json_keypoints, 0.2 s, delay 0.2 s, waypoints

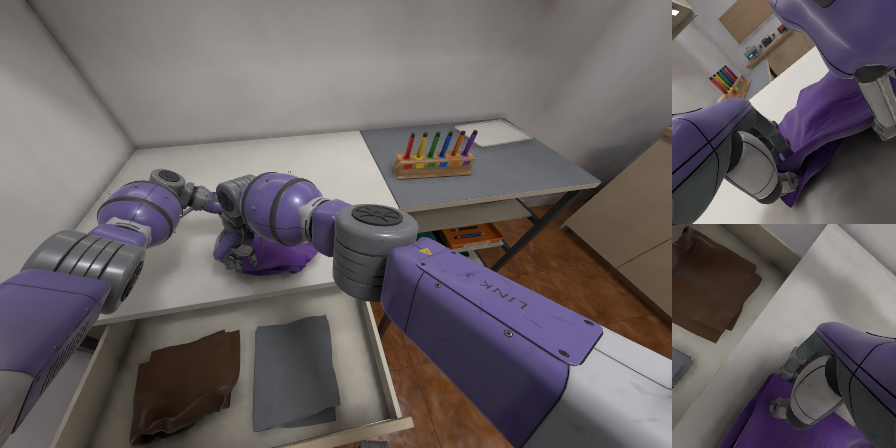R 461 227 825, 5 -26 -96, -17 95 -26, 14, tips 15 33 123, 21 61 125, 4 63 125, -14 63 122. L 591 253 826, 9 -25 -96, -17 95 -26, 11, tips 16 -35 123, 24 -63 125, 6 -60 124, -10 -40 62. Base. Head 0 49. Camera 158 0 1329, 66 0 -75, 0 -100 0
{"right": {"points": [455.0, 258.7, 941.1, 463.4, 211.3, 829.9, 457.6, 243.6, 820.9], "thumb": [15.0, 33.0, 123.4], "index": [21.3, 61.2, 125.3], "middle": [3.9, 62.8, 124.6], "ring": [-13.5, 63.4, 122.2]}, "left": {"points": [579.9, 283.0, 941.3, 588.2, 267.8, 821.5, 593.4, 238.0, 829.7], "thumb": [16.1, -34.9, 123.3], "index": [23.7, -62.7, 125.4], "middle": [6.4, -60.0, 123.9], "ring": [-10.0, -40.2, 62.1]}, "base": [0.0, 0.0, 0.000], "head": [0.001, 0.850]}

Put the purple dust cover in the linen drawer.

{"right": {"points": [454.9, 256.9, 941.1, 465.3, 200.3, 832.1, 455.8, 254.2, 817.9], "thumb": [14.9, 20.8, 124.0], "index": [21.2, 73.0, 124.8], "middle": [4.0, 73.5, 125.1], "ring": [-12.6, 73.3, 122.0]}, "left": {"points": [580.1, 282.0, 940.8, 586.2, 278.7, 817.7, 595.6, 224.9, 832.7], "thumb": [14.8, -20.5, 124.8], "index": [24.0, -72.7, 125.4], "middle": [6.1, -73.1, 125.4], "ring": [-10.0, -40.8, 65.2]}, "base": [-0.1, 0.0, 0.000], "head": [0.014, 0.850]}
